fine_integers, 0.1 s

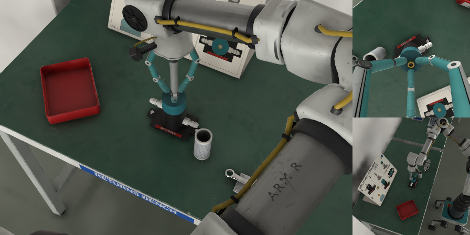R 533 5 127, 0 -1 -100, 87 50 0, 21, tips 0 -17 200, 14 9 200, -15 8 200. Base. Camera 39 -253 845, 50 26 -83, 45 -89 0
53285,531,12671,15708,27114,-65,2090,0,-1709,19956,1424,861,19965,-1473,811,19958,0,0,0

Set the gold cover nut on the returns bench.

53178,540,12660,19969,24193,-69,2065,0,-1714,19953,1412,872,19958,-1429,806,19953,6,17,-2
